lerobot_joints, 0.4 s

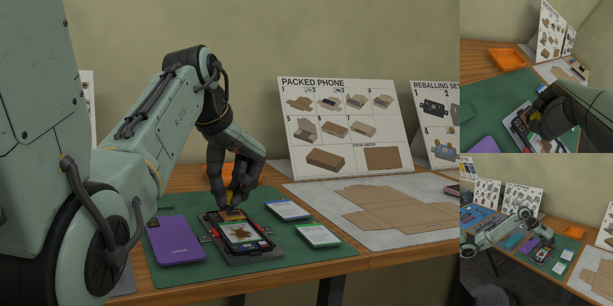R joints -12 8 107 -18 -86 34, 604 71 58, -2 6 -100, 91 -41 -5, 5, tips 19 44 148, 30 71 150, 8 66 149, -14 52 67. Torso joints 685. Camera 1 -201 328, 88 40 -27, 42 -90 5
{"j1.pos": -12.4, "j2.pos": 8.1, "j3.pos": 107.3, "j4.pos": -17.9, "j5.pos": -85.8, "j6.pos": 34.0, "grip.pos": 5, "thumb_x.pos": 19.2, "thumb_y.pos": 44.2, "thumb_z.pos": 147.7, "index_x.pos": 30.4, "index_y.pos": 71.4, "index_z.pos": 149.7, "middle_x.pos": 7.6, "middle_y.pos": 66.1, "middle_z.pos": 148.7, "ring_x.pos": -14.2, "ring_y.pos": 52.0, "ring_z.pos": 66.7, "t1.pos": 684.7}

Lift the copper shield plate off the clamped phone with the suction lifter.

{"j1.pos": -12.4, "j2.pos": 8.0, "j3.pos": 106.4, "j4.pos": -19.5, "j5.pos": -82.2, "j6.pos": 34.3, "grip.pos": 0, "thumb_x.pos": 21.2, "thumb_y.pos": 62.4, "thumb_z.pos": 141.5, "index_x.pos": 28.1, "index_y.pos": 56.0, "index_z.pos": 144.0, "middle_x.pos": 7.8, "middle_y.pos": 64.4, "middle_z.pos": 148.2, "ring_x.pos": -14.2, "ring_y.pos": 52.0, "ring_z.pos": 66.7, "t1.pos": 684.7}
